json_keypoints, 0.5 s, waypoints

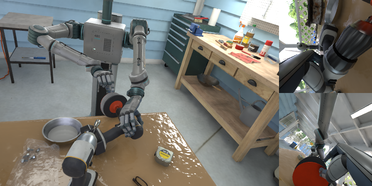R 595 136 924, 68 44 -59, 49 32 81, 7, tips 15 29 122, 16 66 122, 6 37 86, -9 31 78, -18 33 70. L 792 262 886, 50 47 -73, -72 70 -4, 57, tips 15 -11 123, 22 -84 123, 5 -82 123, -11 -80 120, -28 -78 107. Camera 1346 206 1407, -85 7 -53, -3 98 18
{"right": {"points": [512.7, 83.9, 994.7, 588.0, 132.0, 913.5, 601.2, 140.5, 935.1], "thumb": [15.3, 29.4, 121.7], "index": [15.5, 65.8, 122.4], "middle": [6.4, 36.6, 86.4], "ring": [-8.5, 31.4, 78.5], "little": [-18.4, 32.6, 70.1]}, "left": {"points": [732.9, 204.9, 973.7, 764.6, 288.6, 884.9, 820.2, 234.7, 887.7], "thumb": [14.6, -10.9, 122.8], "index": [21.5, -84.4, 123.1], "middle": [4.9, -82.3, 123.3], "ring": [-11.4, -79.7, 119.6], "little": [-27.7, -78.0, 106.7]}}

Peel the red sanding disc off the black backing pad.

{"right": {"points": [511.3, 83.7, 994.0, 586.6, 131.8, 912.7, 599.9, 140.4, 934.6], "thumb": [15.4, 29.1, 121.8], "index": [15.6, 65.8, 122.3], "little": [-18.1, 32.8, 70.3]}, "left": {"points": [730.8, 204.6, 978.1, 770.6, 282.6, 890.4, 814.4, 238.6, 893.2], "thumb": [12.5, -46.0, 112.7], "index": [22.8, -62.7, 122.0], "middle": [3.3, -63.3, 117.8], "ring": [-10.8, -74.7, 119.2], "little": [-27.7, -78.4, 106.7]}}
